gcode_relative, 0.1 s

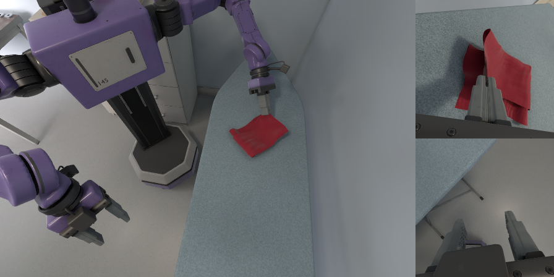R 580 -202 1036, 41 8 -91, 18 -98 0, 59. L 501 379 939, 72 -26 -65, 4 -91 40, 2. Camera 745 -19 1512, -42 24 -87, 56 83 -4

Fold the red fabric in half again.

T2 G91 G1 X-1.3 Y-0.4 Z-2.2 A0.0 B0.0 C0.0 S0.0
